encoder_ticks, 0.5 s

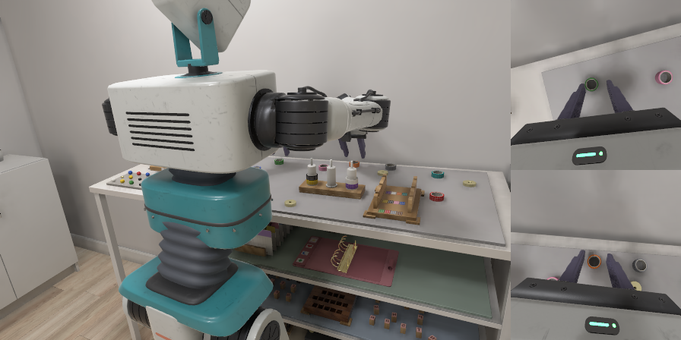R joints 82 12 -87 47 -120 58 -137, 757 -130 59, 57 0 -82, 0 -100 0, 53. L joints 92 18 -102 56 -94 66 -142, 688 156 66, 34 -1 -94, -3 -100 0, 53. Torso joints 360. Base. Camera -515 -503 476, 79 52 -33, 52 -85 -9
2976,2184,1056,2585,685,2705,487,53,3095,2258,887,2684,977,2796,436,53,360,0,0,2048

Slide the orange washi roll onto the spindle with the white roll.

2976,2184,1056,2585,685,2705,487,53,3079,2250,888,2636,977,2781,416,54,360,0,0,2048
